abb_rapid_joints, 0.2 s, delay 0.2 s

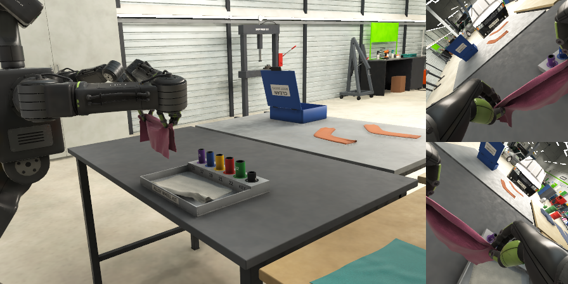R joints 88 28 -79 113 54 -96 81, 483 -52 199, 2 0 -100, 100 -2 2, 0, tips 19 38 125, 21 54 124, 4 52 123, -10 40 66, -21 39 59. L joints 90 48 -81 119 58 -84 69, 491 152 199, 2 0 -100, -100 3 -2, 0, tips 19 -39 125, 21 -54 125, 4 -51 122, -10 -40 66, -21 -39 60. Torso joints 409. Base. Camera -140 -1215 439, 56 80 -23, 81 -58 -5
T_ROB_R: MoveAbsJ [88.2,28.0,-79.0,113.4,54.3,-95.8,81.3], vmax, fine, tool0;
T_ROB_R: g_MoveTo 0.5;
T_ROB_R: Set_thumb [18.7,37.6,124.6];
T_ROB_R: Set_index [21.1,54.3,124.3];
T_ROB_R: Set_middle [4.3,51.8,122.7];
T_ROB_R: Set_ring [-10.0,40.3,66.1];
T_ROB_R: Set_little [-21.1,39.2,59.5];
T_ROB_L: MoveAbsJ [89.6,47.5,-80.5,118.9,58.3,-84.0,69.2], vmax, fine, tool0;
T_ROB_L: g_MoveTo 0.0;
T_ROB_L: Set_thumb [19.2,-38.6,124.7];
T_ROB_L: Set_index [21.2,-54.3,124.6];
T_ROB_L: Set_middle [4.5,-51.1,122.1];
T_ROB_L: Set_ring [-9.8,-39.9,66.3];
T_ROB_L: Set_little [-21.3,-38.9,60.0];
Set_torso [409.4];
Set_base [0.0,0.0,0.0];

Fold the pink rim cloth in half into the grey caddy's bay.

T_ROB_R: MoveAbsJ [86.9,46.7,-76.2,121.4,57.8,-89.9,71.6], vmax, fine, tool0;
T_ROB_R: g_MoveTo 0.0;
T_ROB_R: Set_thumb [18.7,41.7,123.7];
T_ROB_R: Set_index [20.7,49.6,122.5];
T_ROB_R: Set_middle [4.8,50.3,121.7];
T_ROB_R: Set_ring [-10.1,40.5,65.9];
T_ROB_R: Set_little [-21.6,39.1,59.5];
T_ROB_L: MoveAbsJ [92.3,29.8,-83.1,114.6,56.9,-91.1,81.3], vmax, fine, tool0;
T_ROB_L: Set_thumb [18.5,-42.4,123.7];
T_ROB_L: Set_index [20.8,-49.6,122.8];
T_ROB_L: Set_middle [4.5,-49.9,121.5];
T_ROB_L: Set_ring [-9.8,-40.0,65.4];
T_ROB_L: Set_little [-21.4,-38.9,59.5];
Set_torso [406.5];
Set_base [-0.1,0.1,0.0];
